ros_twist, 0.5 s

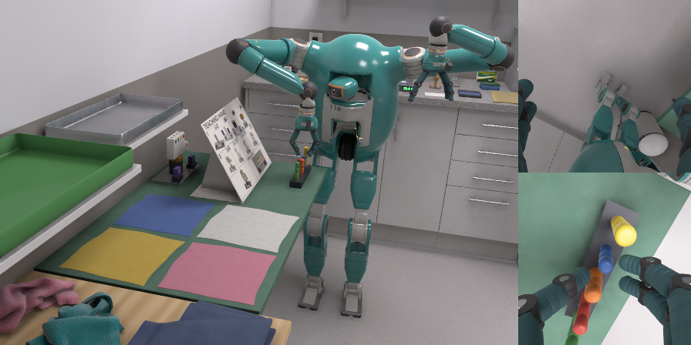R 323 -135 96, 2 0 -100, -40 92 -1, 26, tips 0 -22 145, 12 21 147, -12 21 147. L 340 296 353, 0 0 -100, 50 -87 0, 126, tips 0 75 145, 12 -74 147, -12 -74 147. Base. Camera 2300 161 776, -91 -22 -36, -24 97 3

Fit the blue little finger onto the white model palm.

right_twist: {linear: {x: 0.000, y: -0.002, z: -0.032}, angular: {x: 0.01, y: 0.01, z: 0.02}}
right_gripper: {position: 0.026}
right_thumb: {thumb_x: 0.000, thumb_y: 0.000, thumb_z: 0.000}
right_index: {index_x: 0.000, index_y: 0.000, index_z: 0.000}
right_middle: {middle_x: 0.000, middle_y: 0.000, middle_z: 0.000}
left_twist: {linear: {x: 0.000, y: 0.000, z: 0.000}, angular: {x: 0.00, y: 0.00, z: 0.00}}
left_gripper: {position: 0.126}
left_thumb: {thumb_x: 0.000, thumb_y: 0.000, thumb_z: 0.000}
left_index: {index_x: 0.000, index_y: 0.000, index_z: 0.000}
left_middle: {middle_x: 0.000, middle_y: 0.000, middle_z: 0.000}
cmd_vel: {linear: {x: 0.000, y: 0.000}, angular: {z: 0.000}}
